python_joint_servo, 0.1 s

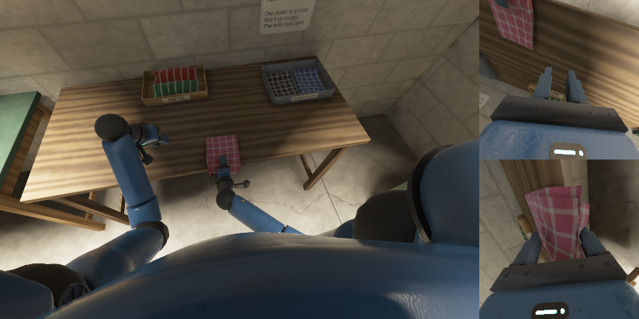R joints -44 -8 95 -54 -53 -21, 492 -18 -1, 87 -6 -49, -49 4 -87, 74. L joints 6 15 119 17 -111 7, 545 201 177, 37 -24 -90, 0 97 -26, 30. Torso joints 682. Base. Camera 94 -13 770, 47 -9 -88, -19 -98 0
right.servo_j([-0.768, -0.135, 1.658, -0.944, -0.919, -0.372])
right.gripper.move(0.074)
left.servo_j([0.102, 0.257, 2.075, 0.304, -1.945, 0.115])
left.gripper.move(0.030)
torso.move(0.682)
base.move(0.000, 0.000, 0.000)

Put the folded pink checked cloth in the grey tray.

right.servo_j([-0.785, -0.150, 1.691, -0.940, -0.943, -0.377])
right.gripper.move(0.066)
